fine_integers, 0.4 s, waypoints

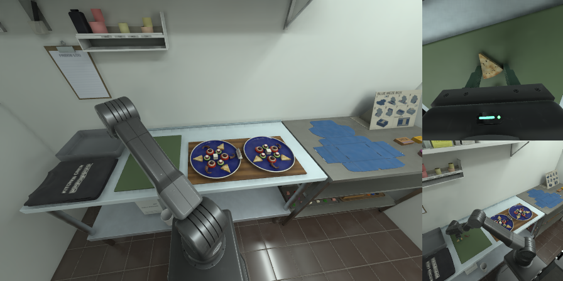R 606 378 24, 0 -1 -100, 99 -16 0, 49. Base. Head -7 42. Camera -85 -8 718, 74 -9 -67, -12 -99 0
60649,37818,2405,23943,20288,-62,4879,0,0,0,-1204,7330

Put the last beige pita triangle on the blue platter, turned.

60622,37733,4314,23945,20289,-76,4715,0,6,0,-1180,7329
